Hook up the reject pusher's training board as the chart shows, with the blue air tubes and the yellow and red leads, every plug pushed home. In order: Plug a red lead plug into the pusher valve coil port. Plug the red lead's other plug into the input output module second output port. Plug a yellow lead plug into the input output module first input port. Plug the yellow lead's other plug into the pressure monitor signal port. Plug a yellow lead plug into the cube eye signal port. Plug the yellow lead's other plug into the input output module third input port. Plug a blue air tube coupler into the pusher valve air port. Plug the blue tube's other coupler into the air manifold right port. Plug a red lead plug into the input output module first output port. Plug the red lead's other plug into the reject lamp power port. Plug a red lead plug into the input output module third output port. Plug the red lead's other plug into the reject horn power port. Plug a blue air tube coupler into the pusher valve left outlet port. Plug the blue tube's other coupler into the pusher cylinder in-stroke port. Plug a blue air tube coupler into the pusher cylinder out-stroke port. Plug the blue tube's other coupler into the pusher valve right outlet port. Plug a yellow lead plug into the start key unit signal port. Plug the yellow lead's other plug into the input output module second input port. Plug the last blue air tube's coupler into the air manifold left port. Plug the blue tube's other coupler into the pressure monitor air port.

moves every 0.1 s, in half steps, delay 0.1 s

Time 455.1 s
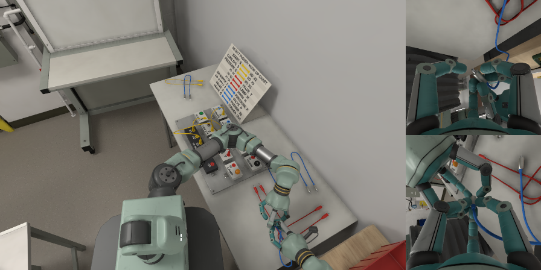C555 R571728298472561574517579442008t500488645i510506645m490505644e560695189 L567733303480579442598520494028t500523632i519489632m481489632e530697387

R483490450493502497500 L519488525518512487500
R458518456489506496500 L541476513532524474500
R436548470485510492500 L559470502545536466500
R422568483483510493500 L570468494554542460500
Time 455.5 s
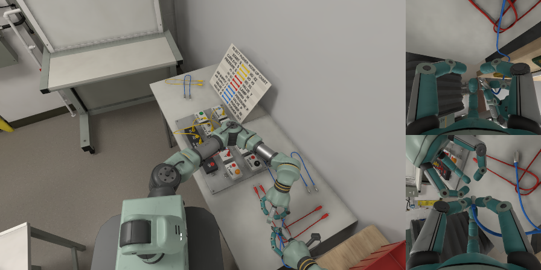C555 R569726292474563573518577439008t500488645i510506645m490505644e558692183 L570733308482585450598515490028t500522632i519489632m481489632e531693387

R419572491482510491500 L572472492557544464500
R425568499485510492500 L563476491553542469500
R437556501487508494500e502510510 L552482493547536476500
R450544502489506496500e504508513 L540486495537528481500
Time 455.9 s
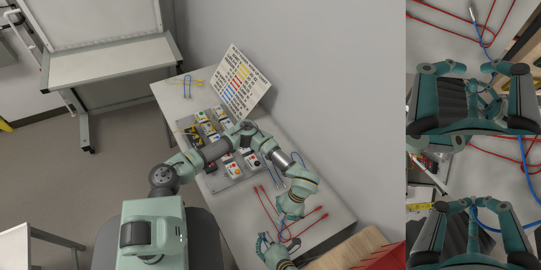C555 R557738289482571568517570431008t500488645i510506645m490505644e557694180 L582729308493598481595501468028t500522632i519489632m481489632e543677375

R466530504491504497500 L526490496526518487500
R478516504495504497500 L514494498515510493500
R488506502498502498500
Ri478485483m522488484
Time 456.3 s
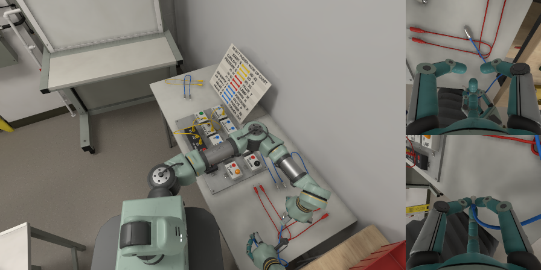C555 R551745290485575565516566427008t500488645i510506645m490505644e557695182 L588728308500600499590500456028t500522632i519489632m481489632e547669366

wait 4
L498498500
hold
hold
L498502502500494500500
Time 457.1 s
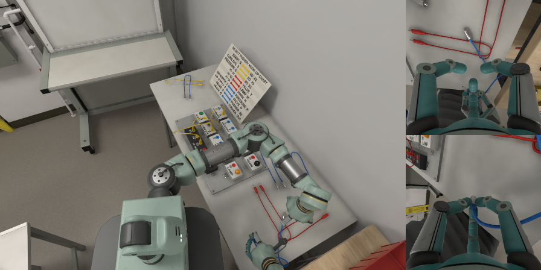C555 R550745290486575564516566427008t500488645i510506645m490505644e557695182 L588728308500600500590500456028t500522632i519489632m481489632e547669366

L501508506500484500500
L506518511500468500500
L511530514500452500500
L514544520500434500500
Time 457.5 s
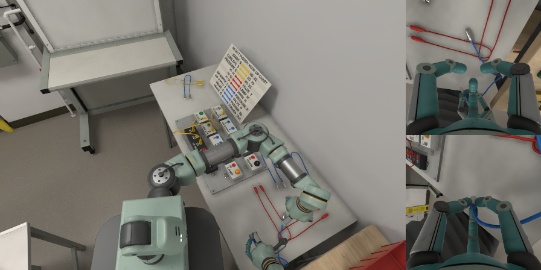C555 R550745290486575564516566427008t500488645i510506645m490506644e557695182 L589730309500600500594500466028t500522632i519489632m481489632e547670366

L516554524500422500500
L519564525500418500500
L521570527500420500500
L521576527500428500500
